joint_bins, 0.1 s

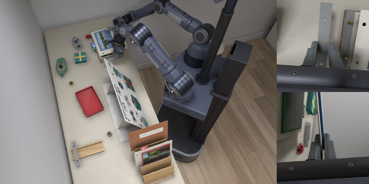R joints 13 79 -11 48 89 74 -54, 715 -125 84, 44 90 -6, -16 14 98, 5. L joints -22 55 0 82 -44 55 -81, 555 64 84, 18 23 -96, 75 -67 -2, 21. Torso joints 580. Base. Camera -51 975 1394, 22 -47 -85, -90 -43 0

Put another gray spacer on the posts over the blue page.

128 128 128 128 128 128 128 0 127 128 128 128 128 128 129 0 128 128 128 128
